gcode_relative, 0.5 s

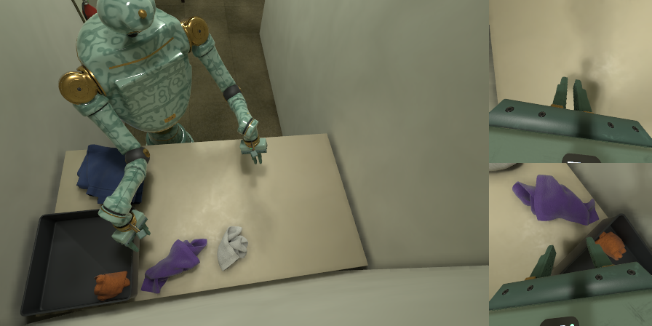R 524 -396 206, 36 -9 -93, 39 -89 24, 59. L 561 182 179, 43 4 -90, -67 -65 -35, 13. Base. Camera 807 -260 1186, -25 35 -90, 67 74 10

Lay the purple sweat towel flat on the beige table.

T1 G91 G1 X33.4 Y72.9 Z-11.1 A3.7 B-0.5 C-16.7 S58.8
